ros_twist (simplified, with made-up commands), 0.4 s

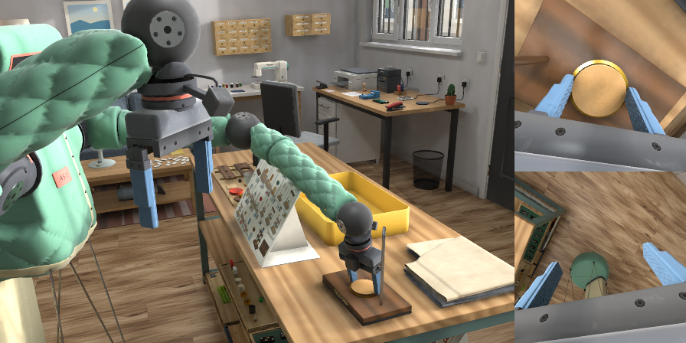R 587 -654 520, 0 0 -100, -43 -90 0, 110. L 944 -105 43, 18 15 -97, 64 -77 0, 70. Base. Camera 707 -1216 742, -3 95 -32, 100 2 -5

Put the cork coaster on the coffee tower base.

right_twist: {linear: {x: 0.000, y: 0.000, z: 0.000}, angular: {x: 0.00, y: 0.00, z: 0.00}}
right_gripper: {position: 0.110}
left_twist: {linear: {x: -0.001, y: 0.000, z: 0.001}, angular: {x: 0.00, y: 0.00, z: 0.00}}
left_gripper: {position: 0.082}
cmd_vel: {linear: {x: 0.000, y: 0.000}, angular: {z: 0.000}}
